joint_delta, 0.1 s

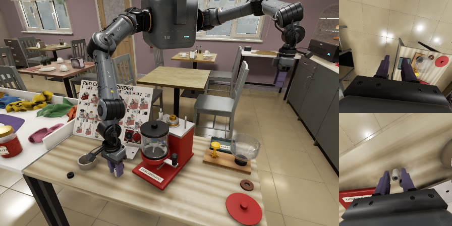R joints 71 46 -121 50 -46 15 -16, 498 -523 767, 0 0 -100, -86 -50 0, 32. L joints 108 22 -121 65 -75 25 -4, 619 241 1078, 0 0 -100, 71 -71 0, 34. Torso joints 488. Base. Camera 1095 -589 1344, -78 42 -47, 47 88 1

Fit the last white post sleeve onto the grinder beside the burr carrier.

R500500500500500500500479
